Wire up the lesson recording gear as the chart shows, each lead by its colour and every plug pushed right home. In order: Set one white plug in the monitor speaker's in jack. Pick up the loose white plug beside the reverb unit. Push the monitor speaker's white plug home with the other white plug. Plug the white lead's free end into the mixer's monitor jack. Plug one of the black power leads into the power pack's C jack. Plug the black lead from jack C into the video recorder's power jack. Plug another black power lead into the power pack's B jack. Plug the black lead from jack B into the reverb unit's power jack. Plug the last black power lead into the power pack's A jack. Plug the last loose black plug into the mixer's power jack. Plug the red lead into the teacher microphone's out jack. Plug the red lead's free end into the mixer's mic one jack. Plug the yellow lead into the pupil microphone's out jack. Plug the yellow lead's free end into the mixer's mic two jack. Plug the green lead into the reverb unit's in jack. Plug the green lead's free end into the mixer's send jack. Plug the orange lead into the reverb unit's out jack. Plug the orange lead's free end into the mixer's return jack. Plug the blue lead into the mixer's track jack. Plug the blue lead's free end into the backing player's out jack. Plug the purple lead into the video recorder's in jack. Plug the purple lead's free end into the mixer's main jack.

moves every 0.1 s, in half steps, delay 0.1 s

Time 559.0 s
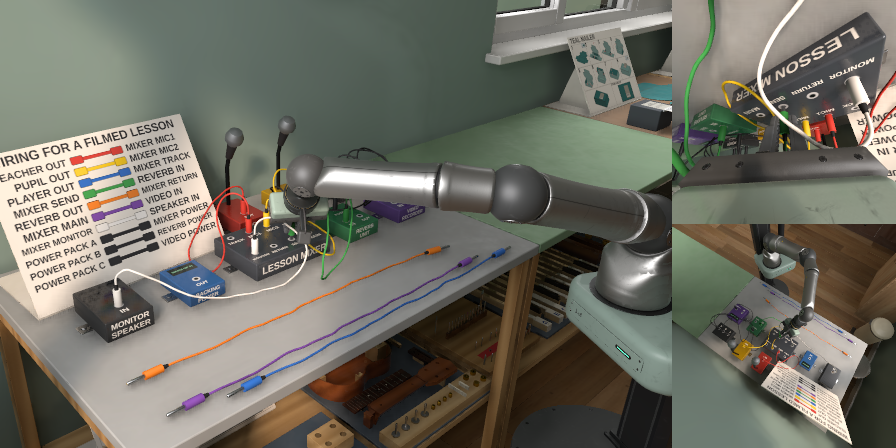C526 R481656566485576563403500477013e576607503

R500524502
R500526502
R500524502
R500522502
R500524502
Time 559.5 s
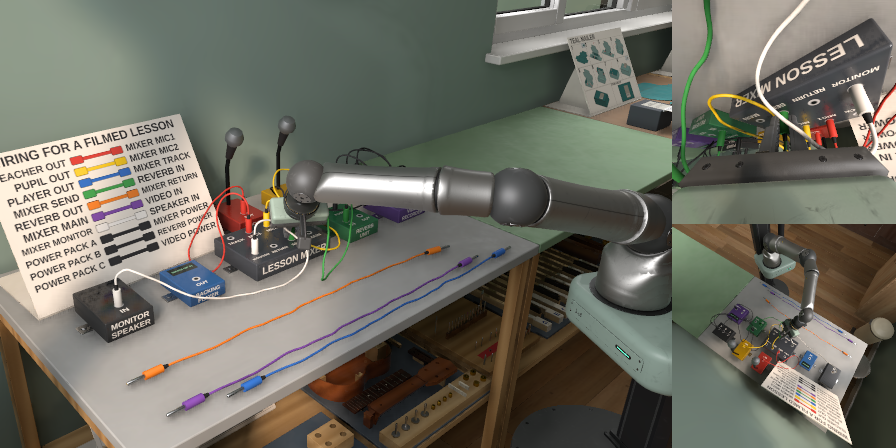C526 R481659566485576563403500477013e576608502

R500526502
R500532502
R500536502
R498502500498500498500
hold
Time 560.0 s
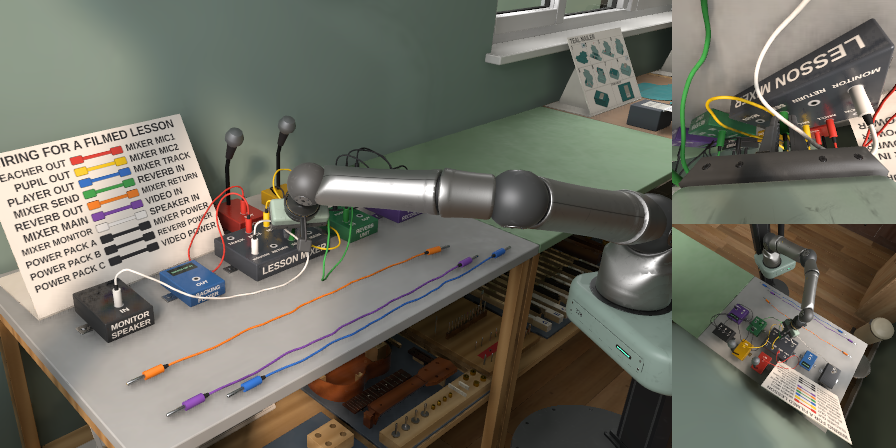C526 R481659566485575564403500477013e576609502

R500502502
hold
hold
hold
R500502500498502500511
hold
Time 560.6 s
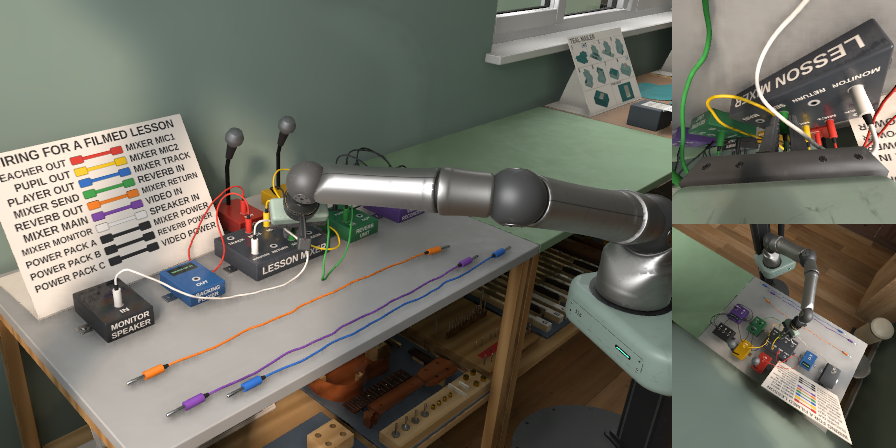C526 R481659566485576563403500477014e576608503

hold
hold
R500498498
R502492492
R505480484
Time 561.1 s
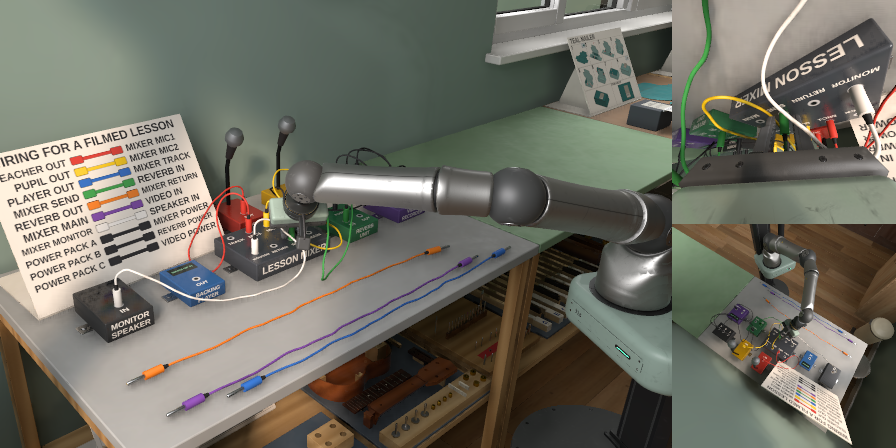C526 R481659566485576563403500478023e576608502

R505462476
R505452472
R505454476
R505464484
R502482492
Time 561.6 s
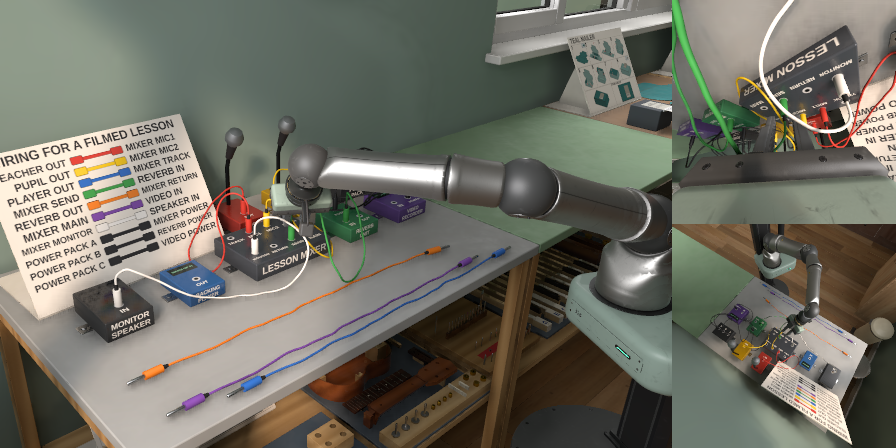C526 R482648560485576563403500478024e579603501

hold
hold
hold
hold
hold
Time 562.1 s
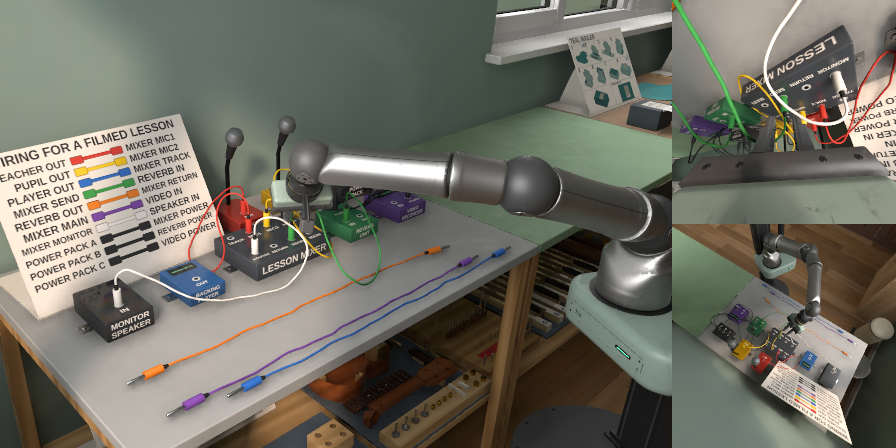C526 R482647559485576563403500478024e579602501

hold
R500492500
R500484500500498500500
R500472500498496496500
R502464498497492490500
R506458500493486484500
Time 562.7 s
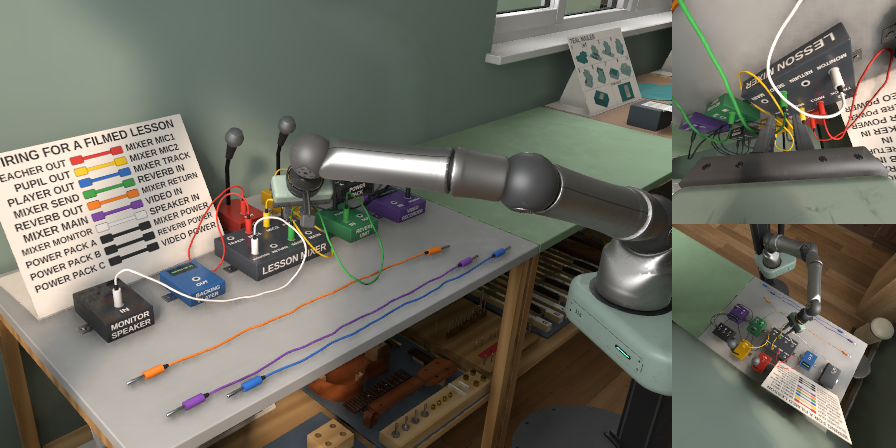C526 R482643559486577562403502475024e579600503

R512456501489480477500
R518460501489478475500
R526464499489478475500
R536472500489478473500
R542480504487476473500
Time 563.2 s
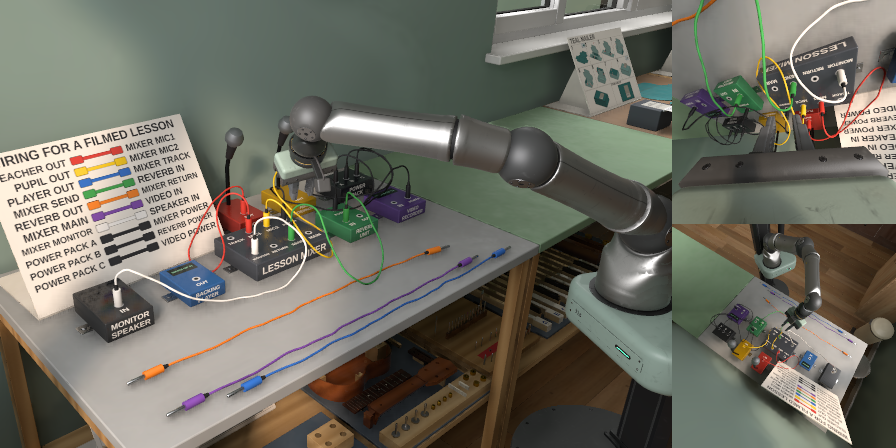C526 R487632559492585552412519456024e581590511

R546490504487476473500
R550496505489478473500e518474501
R552500503489478473500
R552500503489478473500
R552500505489478473500
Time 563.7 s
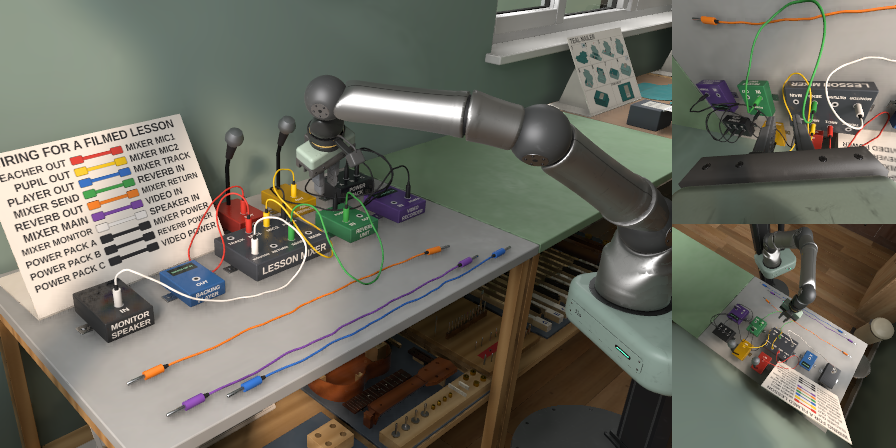C526 R501630560504590542431533436024e586581512

R550500505489478473500
R552500505487478473500
R552500507487476471500
R552500505489476473500
R552500505489478473500
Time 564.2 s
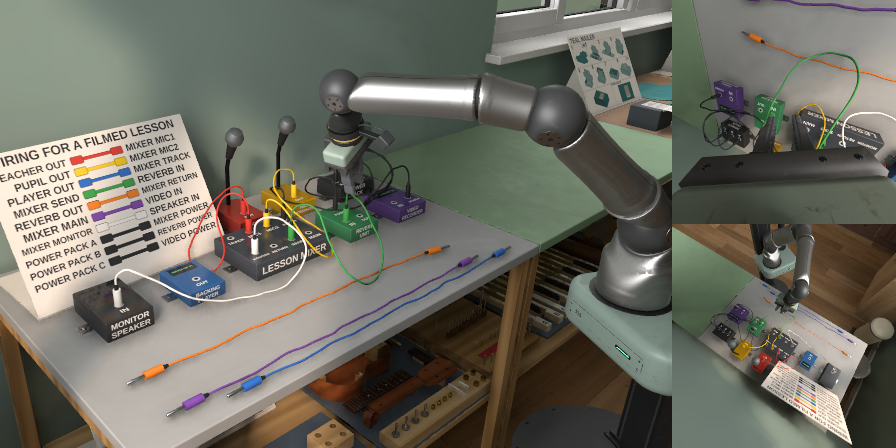C526 R515630562519592535458540419024e591575514

R552500505489478473500
R550502507489478473500
R552504507489478473500e510488501
R550508507489478473500
R548514505489476473500
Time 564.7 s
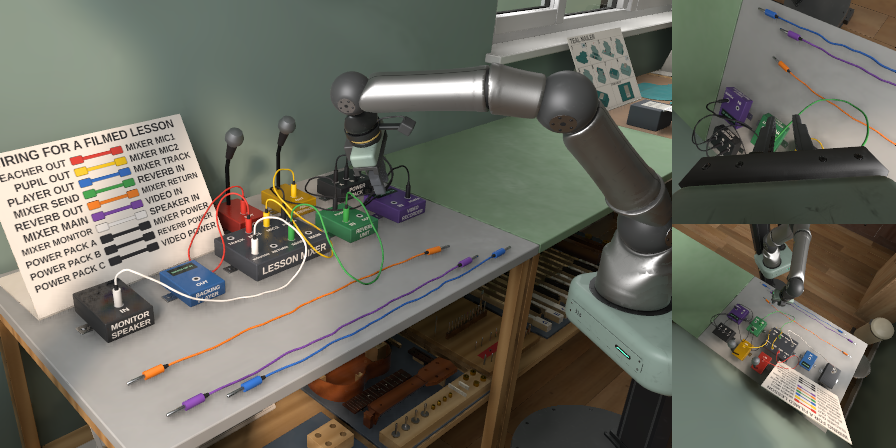C526 R529630564534588532486538409024e595570515

R548518505489476473500
R544520506487478473500
R540526506487478473500
R536532506489478473500
R532536504489478473500
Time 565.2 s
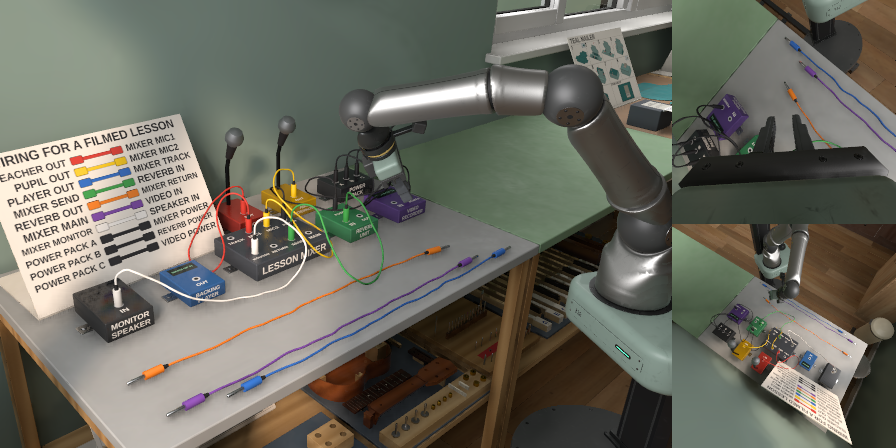C526 R542636565549581532516527405024e596569516

R524540503489476473500
R520540503489476473500
R516542503489478473500
R510544503489478475500
R506546500491480478500
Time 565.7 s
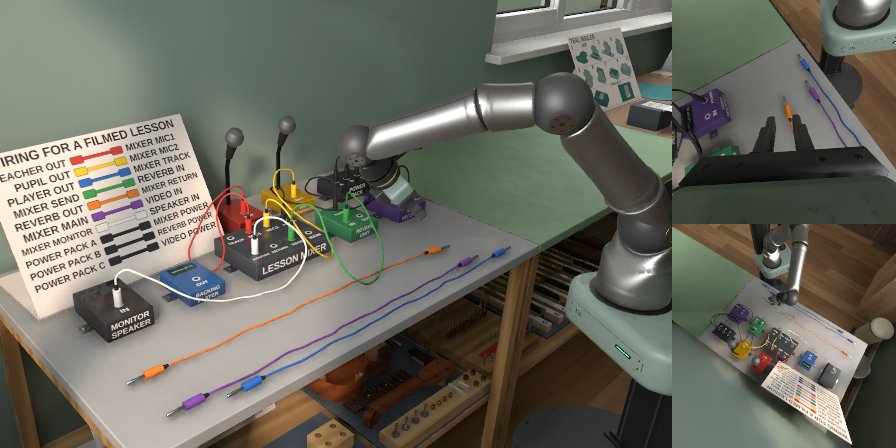C526 R547648566561570536542511410024e591574516

R504544502493484482500e476532491
R502544502495490488500
R500542500496494494500
R500532500
R500520500
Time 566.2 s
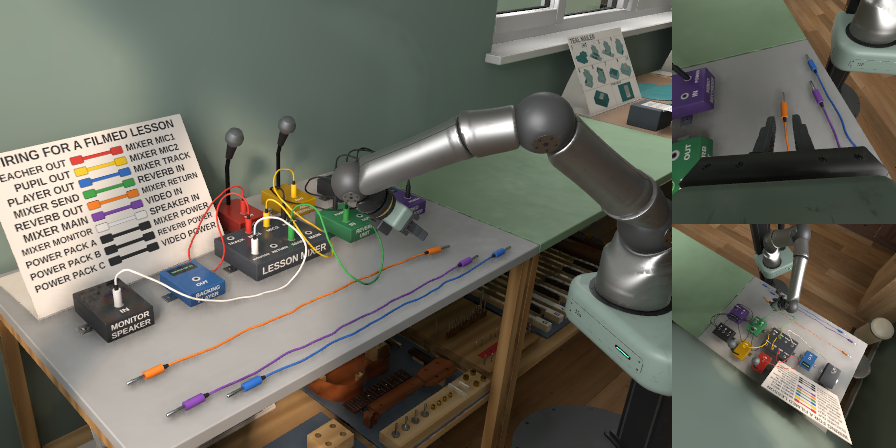C526 R548660567565564540553500415024e585581515

R500510500
hold
hold
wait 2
R510502507
R521506513
